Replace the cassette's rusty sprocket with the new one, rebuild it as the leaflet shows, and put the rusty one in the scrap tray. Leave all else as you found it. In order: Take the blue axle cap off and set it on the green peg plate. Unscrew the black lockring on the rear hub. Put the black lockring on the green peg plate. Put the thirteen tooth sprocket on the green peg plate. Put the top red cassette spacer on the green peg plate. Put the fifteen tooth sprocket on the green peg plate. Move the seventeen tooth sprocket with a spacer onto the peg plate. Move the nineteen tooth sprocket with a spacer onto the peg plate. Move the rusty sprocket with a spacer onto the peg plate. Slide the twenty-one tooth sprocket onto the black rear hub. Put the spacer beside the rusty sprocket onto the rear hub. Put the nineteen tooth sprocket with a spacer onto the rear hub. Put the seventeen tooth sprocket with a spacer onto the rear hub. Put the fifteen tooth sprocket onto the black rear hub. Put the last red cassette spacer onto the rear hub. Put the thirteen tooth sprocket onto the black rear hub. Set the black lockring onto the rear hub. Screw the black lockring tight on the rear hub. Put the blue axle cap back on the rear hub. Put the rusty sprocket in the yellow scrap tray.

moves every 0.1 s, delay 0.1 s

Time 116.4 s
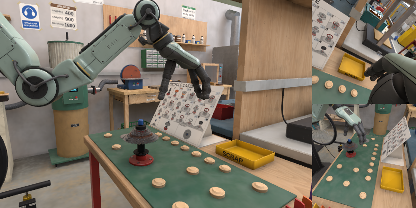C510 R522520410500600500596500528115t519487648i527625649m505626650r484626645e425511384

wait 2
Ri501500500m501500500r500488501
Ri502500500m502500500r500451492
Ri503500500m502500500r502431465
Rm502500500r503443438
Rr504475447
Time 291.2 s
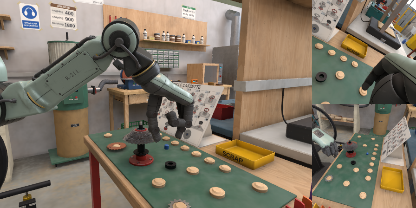C510 R512544369498600505592500538022t519528649i520584650m508552589r487548580e410520364

R512537474t500501500i500499500m500501500r499500500
R507542482498500499500t500502500i500499500m500500501r500500501
R504543490497500499500t500509499i500494499m500500499r500500498
R501538497t500501500i500502500m500500501r500500501
R500530500498500498500r500500501
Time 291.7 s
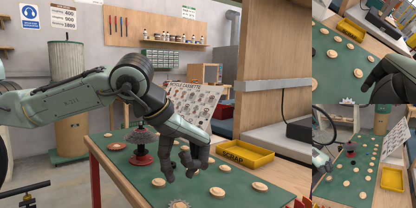C510 R517565358498600502592501539011t520534648i521576649m508552588r486549578e409520362

R500521501i499506501
R499513501
R499507501
hold
hold
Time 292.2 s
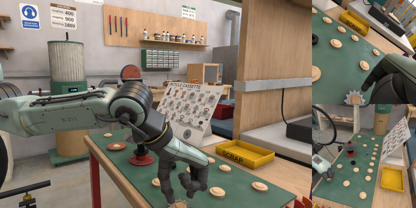C510 R517573358500600500592500539018t519530648i520582650m508552590r486549580e408520363

hold
R500504499
R500509498500501500500
R499509499
R499507500
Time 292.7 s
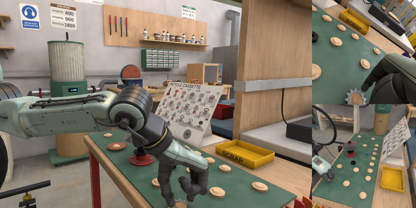C510 R517576357500600500592500538018t519530648i520582650m508552590r486549580e407521363

R500506500
R500505500
hold
hold
Rt500501500i500498500
Rt500505500i501495500
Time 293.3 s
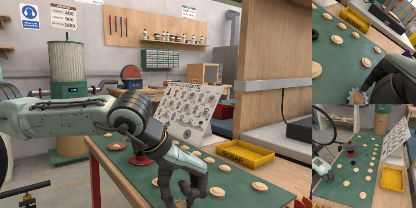C510 R517577357500600500592500538018t520530648i520581650m508552590r486549580e408521363

Rt500508500i501492500
Ri501489500
Rt500506498i500495498m500500499r500500499
Rt501513496i502488496m500500496r500500496
R499505500t502520494i503483493
R499503500m500500496r500500496
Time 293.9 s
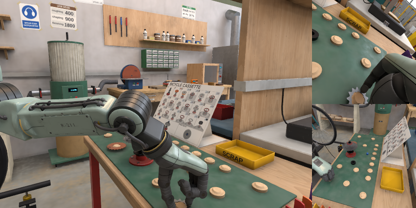C510 R517577357501600500592499538016t519531649i520578650m508553587r486549577e407521363

R499500500m500500496r500500497
R499496500m500500496r500500497
R499490500t501516496i502485496m500500496r500501497
R500485500t501509498i502491498m500500496r500501497
R500477500t501507498i501493498m500500496r500501497
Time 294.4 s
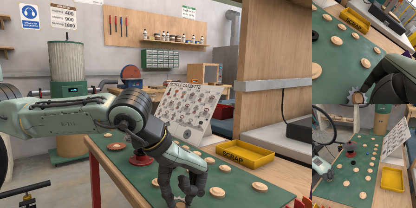C510 R517575357500600500592500538014t519532648i520578650m509553581r486549572e407521363

R500468501m500500497r500501497
R499460504t501508498i501492498m500501497r500501497
R497455509t501511498i501490498r500501498
R493455516t501513497i502488497r500501499
R490458524t501514497i502486496
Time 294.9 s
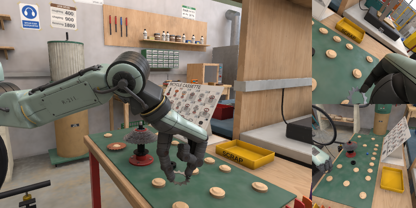C510 R515554360501600500593499538015t519532648i520579650m509554576r486551568e408520364

R486466532t502516496i503484495
R484475539500500501500t502518495i503482494
R482485544
R481491546
R480496547
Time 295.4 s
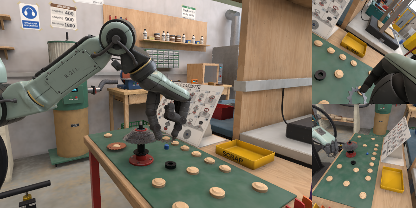C510 R508540378500600500593500538015t519532648i521578650m509554576r486551567e406522370

R480499547
R480501546
R480500546501501500500
R480500545
R482500543
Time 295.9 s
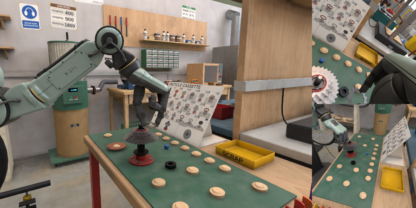C510 R496539406500600500593500537015t519532648i521579650m509554576r486551567e395525379

R484503538
R487505530
R491512520
R495518511
R498517504t502516496i502485496
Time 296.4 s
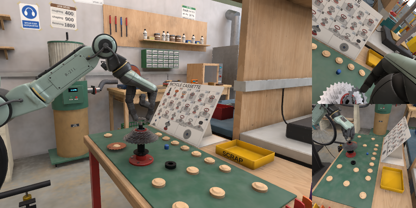C510 R489542423500600500593500537015t519532648i521579650m509554576r486551567e391526382

R500513501t502510498i501490498
R500507500500500500500t502508498i501492498
hold
hold
hold
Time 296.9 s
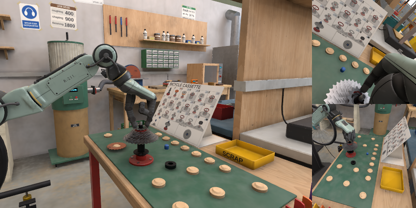C510 R488548424500600500593500537016t519532648i520579650m509554576r486551567e389527381

R500500500499500500500
R500500501495499497500
R500500501491499495500
R499501501493500497500
R500502501498500499500
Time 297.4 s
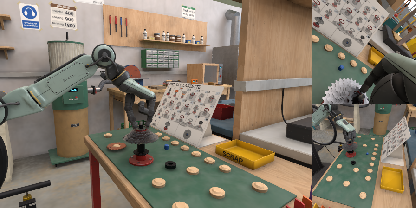C510 R488548424505599491593499537016t519532648i520579650m509554576r486551567e388527382

R500504500
R500505499
hold
Rt501509498i501491498
Rt501511497i501489497
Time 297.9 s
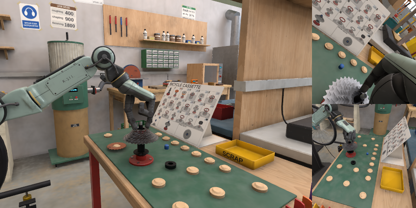C510 R488549424505599491593499538016t519531648i520579650m509554576r486551567e387527382

Rt501509498i501491498
Rt501510498
Rt501507499i501494499m500499503r500499503
Rt500501500i500500499m499499507r500497507
Rt500497500i499504500m499499511r500498507
Ri499505500m500500509r500499507
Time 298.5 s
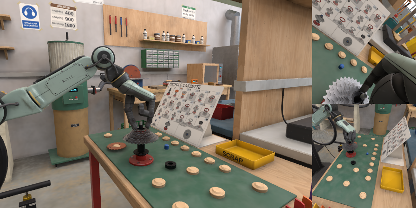C510 R488549424505599491593499538015t519531648i520579650m508552581r486549573e387527382

R500497500t500496500i499505500m500500506r500500506
R500492500i500503500
R500487501i500501500m500500502
R500486500t501500500i500499500
R500488500
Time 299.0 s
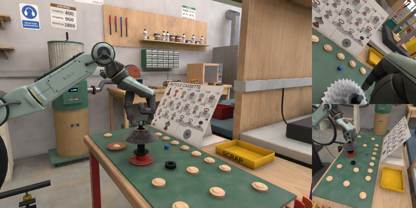C510 R488544424505599491593499538022t519528648i520585650m508552589r486549580e389526383

R500492500t500501500
hold
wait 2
Rt500499501i500502501m500500501
R500499500t500490502i501510502m499501510
Rt500476502i505526502m498516539
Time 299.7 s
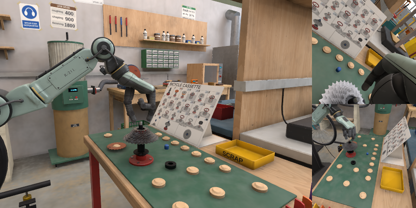C510 R488542424505599491593499538023t519527649i520586651m508552590r486549580e390526383

Rt500466499i509534499m498549555
Rt501473498i505525497m500563544
Rt500482497i506514497m502549518
Rt500492498m502526501
Rm501513499
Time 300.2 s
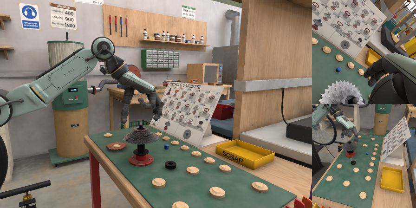C510 R488542424505599491593499538112t519489648i529624649m507616650r486549580e390526383

hold
hold
R502495499500498500500t500504501i500497501m500498500
R505490497500495500500t500509501i500493501m500494500
R513492493501493501500t500511501i500490500m500491500
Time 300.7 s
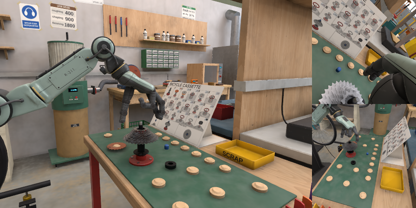C510 R489541424505599491592499540115t519490648i531623650m508624649r486549580e392526383

R521497489501492501500t500511500i500490499m500490500
R530503485501489501500t500510500i500491500m500490501
R535509481501486502500t500511500i500491500m500490500
R536518481502484502500t500511500i500490500m500489500
R533526483502484502500t500511500i500489500m500489500
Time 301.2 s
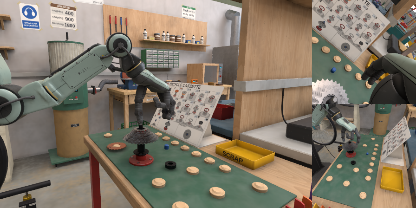C510 R504542416504600494581501559080t520508649i531606650m508607650r486549580e406521381

R525535486502484501500t500511500i500489500m500489500
R517541490502484501500t500503500i500495500m500490500
R509542494502485501500t500502500i500495500m500495500
R504539497502486501500t500502500i500496500m500497500
R501535499502489501500t500499500i500500501m501500500
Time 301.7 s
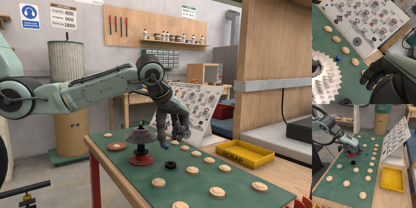C510 R514563410501600498559501581057t519518649i531594650m508593650r486549580e416517377

R501527500501491500500t500505500i500498500m500496500r500500499
R499519501501493500500t500501500i500499500m500499500r500499500
R499512501501496500500t500503500i500497500m500499500
R500506500t500499500i500499500m500501500r500500501
Rt499500500
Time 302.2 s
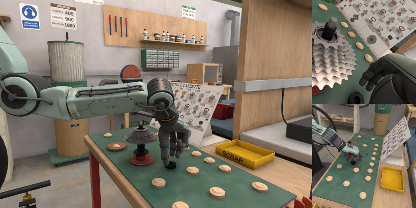C510 R514574410500600500548500588051t520521649i531591650m508591650r486548580e419516376

Rt500499500i500501500
Rt500501500
Rt501500500
hold
R500501500
R499506499
R499511499
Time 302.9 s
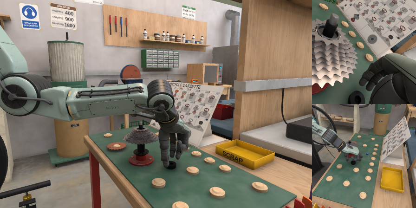C510 R514576410500600500548500588052t520520649i531592650m508592650r486548580e419516376

R500512499t499500500
R500509500t499502500i500498500m500498500
R500504500t500505500i500494500m500495500
Rt500509500i500491500m500492500
Rt500510500m500490500
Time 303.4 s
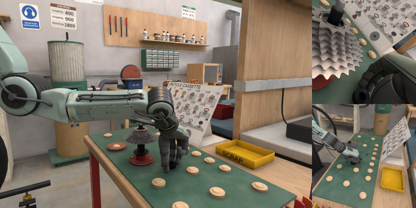C510 R514580410500600500548500588042t520525649i531586650m508586650r486548580e419516376

R500500500t500504500i500494500m500495500
Rt500499500i500498500m500499500
Rt500505499i500496499m500498499r500500498
Rt501513497i499494498m500495498r500500496
Rt501515497i499494498m500495498
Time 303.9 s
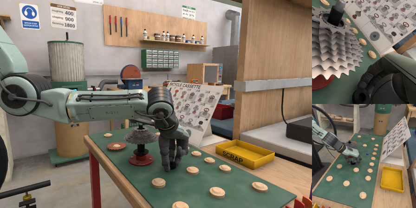C510 R514580410500600500548500588033t519529649i531582650m508581649r486549578e419516376

Rm500495498r500500496
Rt501514497i499492498m500494498r500500497
Rm500493498r500500497
Ri499491498r500501497
R500499500
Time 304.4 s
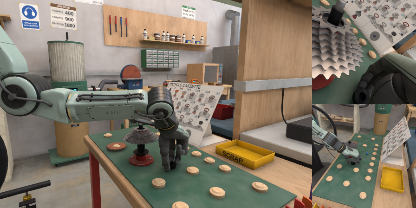C510 R514580410500600500548500588032t519530649i531582650m508581649r486549573e419516376

R500495500500499500500t502515496r500501497
R500490500t502516496r500501497
R500483500500497500500r500501497
R500476500500493500500i499491498r500501498
R500467500500490500500
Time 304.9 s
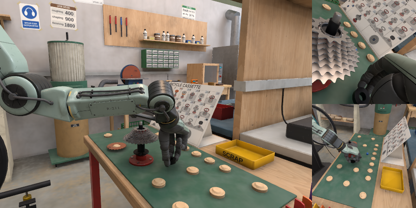C510 R514572410500600500542500591032t520531648i531582650m508581649r486551568e420515376

R500460500500488501500
R498455501500486501500
R493453503500485501500
R485456507500485501500
R478461512500485501500
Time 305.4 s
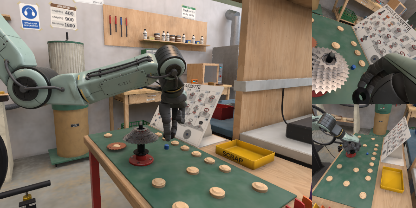C510 R511548412500600500517500599032t520531648i531582650m508581649r486551568e427511376

R470469516500485501500
R465478519500486501500
R465487518500487501500
R467495516500489501500
R475502513500492501500
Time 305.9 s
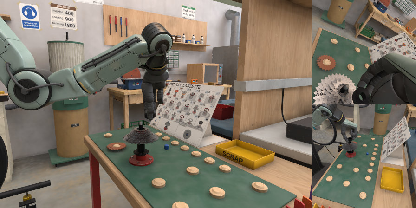C510 R493537421501600500492500600032t520531648i531582650m508581649r486551568e422514380

R482509510500494502500
R490516505
R496521502500499501500
R499518500
R500511500
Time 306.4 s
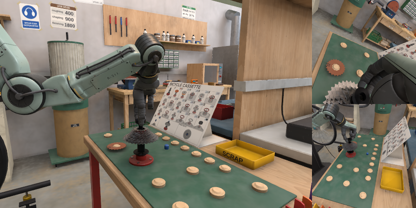C510 R488546423500600500486500599032t520531648i531582650m508581649r486551568e417516381

R500505500
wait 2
R500500500
R500501501
R500502501
R500503500
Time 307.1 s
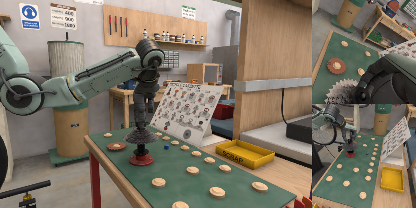C510 R488547424500600500487500599032t520531648i531582650m508581649r486551568e417516381

R500504500
R500503500
R500502500
hold
hold
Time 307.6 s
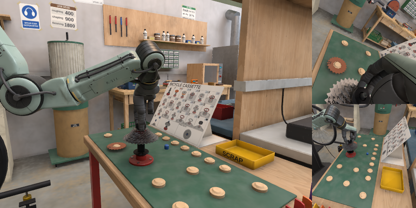C510 R488549424500600500486500599032t520531648i531582650m508581649r486551568e416517381

R500501500500510500500t502518495i498489497m499492497r500501499
R500501499500521500500t502521494i498488497m499491497
R499501499500532500500
R499501500500540500500t502522494i498487497m500490497
R499501500500541499500
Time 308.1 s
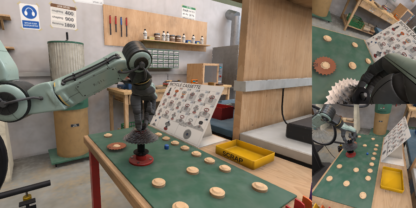C510 R488549424499600500531500595031t519531648i531582650m508581649r486552567e405522380

R499501500499540499500
R499501500499538500500
R499501500500537500500
R499501500500536499500t503520495i499488497m500491497
R499501500500535499500
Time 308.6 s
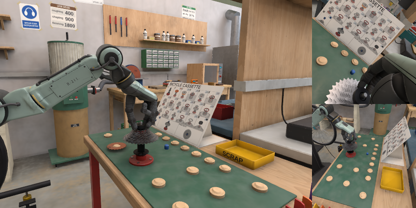C510 R488549424500600500587500550031t519531648i531582650m508581649r486552567e389527380

R499501501500534500500
R499501501499534500500
R499501501499535500500
R499501501499536500500
R499501501499537500500
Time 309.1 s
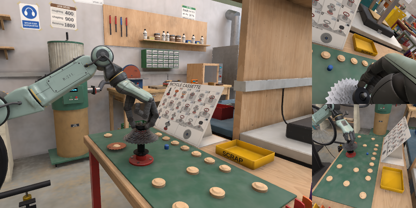C510 R487549424500600500599500486031t519531648i532581650m508581649r486552567e388526385

R500501501500538500500
R500501502500541501500t503519495i498489497
R500501502500543501500
R500501502499537501500
R500500502499527501500t503516496i498491498m500493498
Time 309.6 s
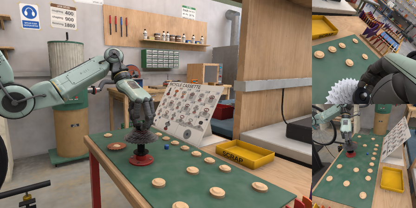C510 R487549424500600501563500422031t519531648i532581650m508581649r486552567e400521397

R500500501499516501500t501507499i499496499m500497499
R500500501500507500500t500499500i501500500m500499500
R500500501500500500500i500501500m500501500
R500499500500495500500t500499500
R500498500500490500500i500501500m500501500
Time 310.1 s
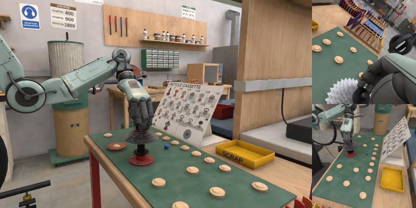C510 R487549424500600500554500416035t519529648i532584650m508583650r486552567e402520399

R500499500500485500500t500498500i500502500m500502500
R500500500500475500500t501494500i500506500m500506500r500499502
R499500499500464500500m500507500r500497507
R499499498500460500500i499503500r500497508
R500500498501460500500t500498500m500501500r500498508
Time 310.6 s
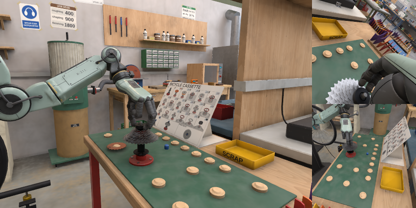C510 R487548424499600499590500456047t520524648i531589650m508590650r486549573e393525390

R500500499501462500500r500500506
R500500499501464499500r500500504
R500500500501465499500
R500500499501465500500
R501500499501465500500
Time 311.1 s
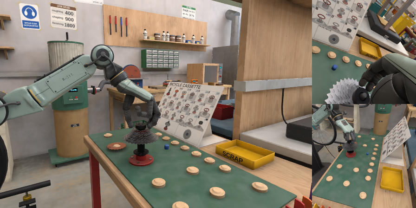C510 R487548424500600499597501525048t519523648i531589650m508590650r486548579e388527382

R501500499501466500500
R501500499501466500500
R501501499500466500500
R501500500500464500500
R501500500501462501500
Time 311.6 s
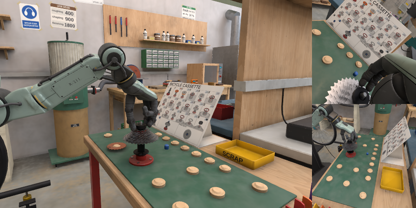C510 R488548423501600499560500580048t519523648i531589650m508590650r486548579e396525379

R501500499500460501500
R501500499500458501500
R501499500500457501500
R501499500500459501500
R500499501500468501500
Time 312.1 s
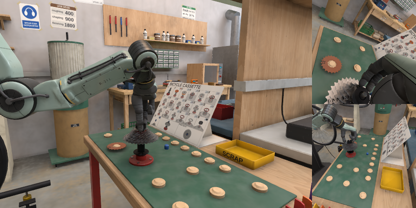C510 R488548423501600500485500599048t519523648i531589650m508590650r486548579e416517381

R500499501500479502500t500502500i500498500m500498500
R500499500500489501500t500505500i500495500m500495500
R500500499499496500500t500508500i500495500m500495500
Rt500504500i500494500m500495500
R500500500500500501500t500503500i500494500m500495500
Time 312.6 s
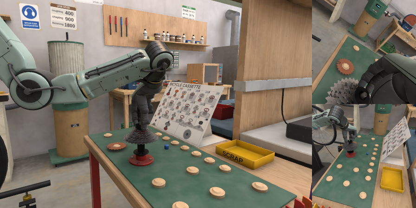C510 R488548423500600500464500593036t520529649i531584650m508585650r486548579e422513383

Rt500503500i500499500m500500499
Rt500499500i500498500m500499500
R500500499500501500500t501509498i499493498m500495498r500500499
R500500500500508500500t501519495i499487497m499489497r500500496
R500500500500516500500t502526492i498485495m499486495
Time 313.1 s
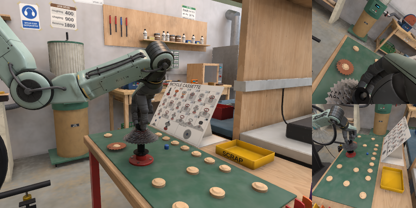C510 R488548424499600500469500595032t519531648i531582650m508582649r486548578e421514382

R500499499500528499500t502524493i498486496m500489496r500500496
R500499499500539499500m500489497r500500497
R499499499500543500500t503522494r500500497
R499499500500543500500t503521494i498487497r500501497
R499500500500541499500t504520495i498488497m500490496r500501497
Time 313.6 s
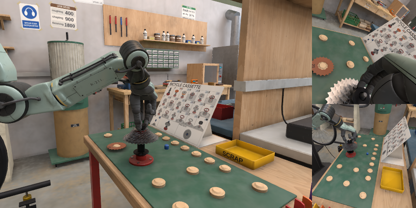C510 R488548424499600500538500592031t518531648i532581650m508581650r486549572e403523379

R499500500500538499500t504518496i498489498m500491497r500501497
R499499500500536499500t503517496m500492497r500501497
R499500500499535500500t503516496i498490497
R499500500499535500500t502514497i498491498m500493498r500501498
R499500500499535499500m500494498r500502499
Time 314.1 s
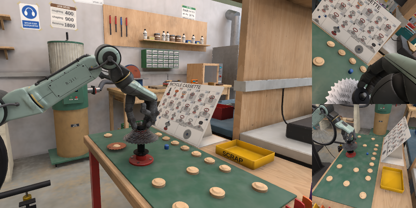C510 R488548423499600500589501545031t519531648i532581650m508581650r486551568e389527380

R499500500500534499500t502513497r500501499
R499500501500534500500
R500500501499535500500t502512497i498492498
R500500501499536500500m500495498
R500500501500537501500
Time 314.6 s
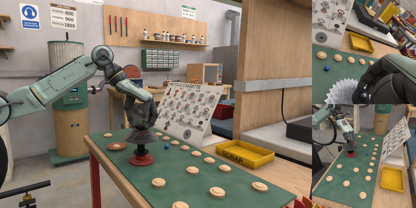C510 R487548424500600500598500479032t519531648i531581650m508581650r486552567e389526386

R500500501500539501500
R500500501499541501500t503514497i499492498m500494498
R500500501499541501500t503515497i499491498
R500499501499532500500
R500499501500521501500t502511498i499494499m500495499
